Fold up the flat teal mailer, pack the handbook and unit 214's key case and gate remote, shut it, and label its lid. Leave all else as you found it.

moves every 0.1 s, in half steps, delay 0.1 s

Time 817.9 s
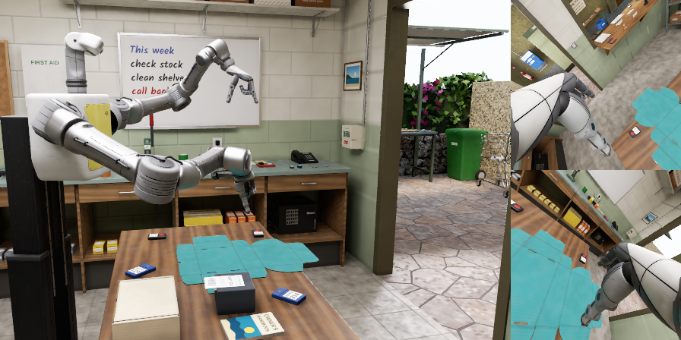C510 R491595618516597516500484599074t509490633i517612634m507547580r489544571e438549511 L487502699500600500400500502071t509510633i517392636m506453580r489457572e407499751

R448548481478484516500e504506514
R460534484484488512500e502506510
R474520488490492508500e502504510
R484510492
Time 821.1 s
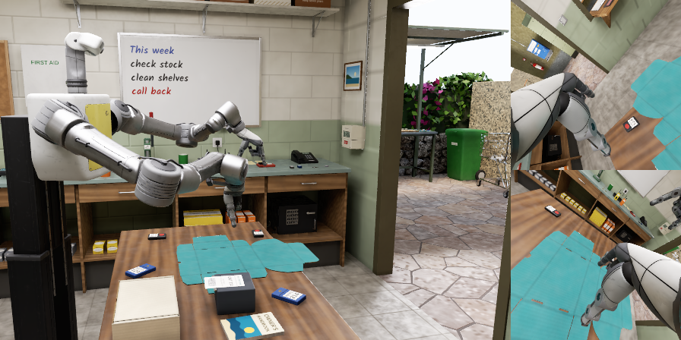C510 R479606613503600501489499599074t509490633i517612634m507547580r489544571e438551513 L495571686494597522401496489071t509510633i517392636m506453580r489457572e419543739

L409668397502496488500e447668425
L393644391496496486500e427660419
L381616389490492484500e411648413
L373586391486490482500e399632409
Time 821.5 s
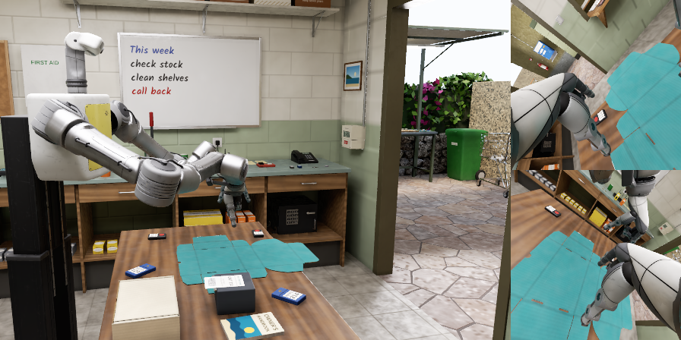C510 R479605613503600501489499599074t509490633i517612634m507547580r489544571e438551513 L477605664502598521401505485071t509510633i517392636m506453580r489457572e409578724

L373556397482488482500e391612407
L379530409480484484500e389592409
L387508421480482484500e395572411
L399494435480480486500e401554417
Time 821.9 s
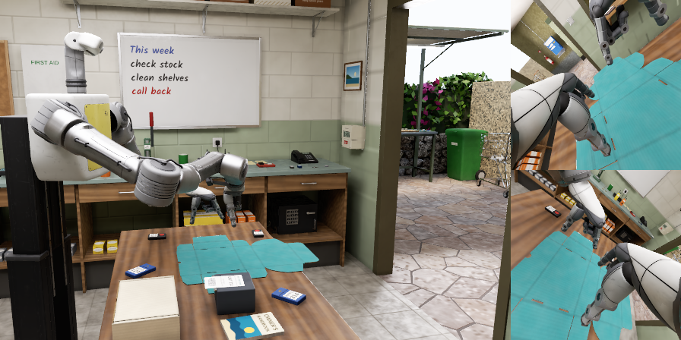C510 R479605613503600501489499599074t509490633i517612634m507547580r489544571e438551513 L451615642513599508405515474071t509510633i517392636m506453580r489457572e386602705

L415484449482480488500e413540425
L432480461484482490500e427526437
L448482473488484492500e443518451
L462484482490488494500e460512464
